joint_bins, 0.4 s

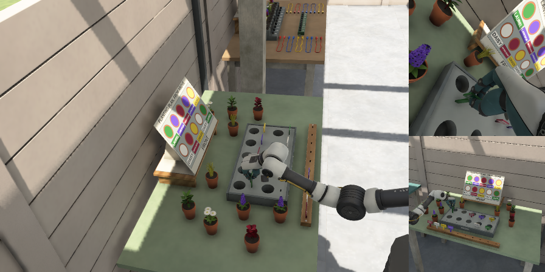R joints 55 0 58 -11 -69 -7, 712 -278 67, 7 -27 -96, 100 4 6, 0, tips 15 38 124, 25 51 125, 5 53 125, -10 43 56, -22 42 50. Torso joints 342. Base. Camera 321 772 1161, 39 -69 -61, -90 -43 -9

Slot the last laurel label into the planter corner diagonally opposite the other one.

126 128 125 128 133 129 0 128 128 128 128 128 128 128 128 128 128 128 128 128 128 128 128 128 128 128
